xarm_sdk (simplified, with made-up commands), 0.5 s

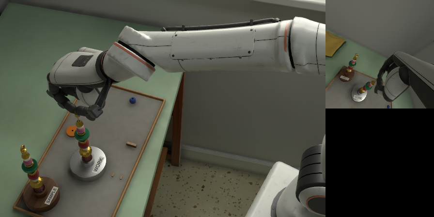R 601 123 244, 7 2 -100, 100 2 7, 0, tips 24 55 154, 28 74 156, 9 64 90, -14 60 80, -31 60 72. Base. Camera 102 588 1144, 30 -51 -80, -86 -52 0
arm.set_servo_cartesian([601.2, 123.1, 244.2, 175.8, -0.8, 91.4])
arm.set_gripper_position(0)
arm.move_thumb(24.3, 54.8, 153.8)
arm.move_index(27.7, 73.9, 156.3)
arm.move_middle(9.0, 63.8, 89.8)
arm.move_ring(-14.4, 60.1, 79.8)
arm.move_little(-31.2, 59.8, 72.4)
base.move(0.0, 0.0, 0.0)

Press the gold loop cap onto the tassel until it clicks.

arm.set_servo_cartesian([601.3, 123.4, 239.1, 176.1, -0.8, 91.4])
arm.move_thumb(27.3, 64.8, 148.8)
arm.move_index(28.8, 64.4, 151.1)
arm.move_middle(9.0, 63.8, 88.8)
arm.move_ring(-14.4, 61.1, 78.8)
arm.move_little(-30.4, 59.4, 72.7)
base.move(-0.1, 0.0, 0.0)
